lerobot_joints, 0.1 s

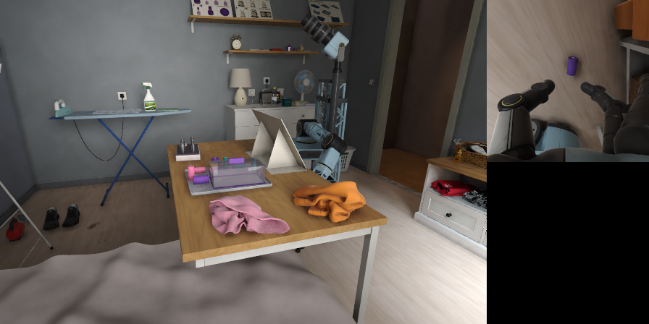R joints -98 87 -39 78 -119 -43 -133, 275 658 202, 3 -12 -99, 99 -16 5, 48, tips 0 -37 176, 30 124 157, 0 35 178, -30 124 157. Torso joints 186. Base. Camera 573 2085 1223, -1 -95 -30, -100 1 0
{"j1.pos": -98.1, "j2.pos": 87.4, "j3.pos": -38.5, "j4.pos": 77.7, "j5.pos": -118.9, "j6.pos": -43.4, "j7.pos": -132.6, "grip.pos": 32, "thumb_x.pos": 0.0, "thumb_y.pos": -36.9, "thumb_z.pos": 175.9, "index_x.pos": 30.3, "index_y.pos": 124.4, "index_z.pos": 156.8, "middle_x.pos": 0.0, "middle_y.pos": 34.7, "middle_z.pos": 178.3, "ring_x.pos": -30.3, "ring_y.pos": 124.4, "ring_z.pos": 157.0, "t1.pos": 186.4, "forward.pos": 0.0, "left.pos": 0.0, "turn_left.pos": 0.0}

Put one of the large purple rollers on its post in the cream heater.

{"j1.pos": -98.1, "j2.pos": 87.0, "j3.pos": -38.5, "j4.pos": 78.0, "j5.pos": -119.2, "j6.pos": -43.5, "j7.pos": -132.6, "grip.pos": 31, "thumb_x.pos": 0.0, "thumb_y.pos": -37.0, "thumb_z.pos": 175.8, "index_x.pos": 30.3, "index_y.pos": 124.4, "index_z.pos": 156.7, "middle_x.pos": 0.0, "middle_y.pos": 34.8, "middle_z.pos": 178.2, "ring_x.pos": -30.3, "ring_y.pos": 124.4, "ring_z.pos": 156.8, "t1.pos": 160.5, "forward.pos": -0.1, "left.pos": 0.0, "turn_left.pos": 0.0}
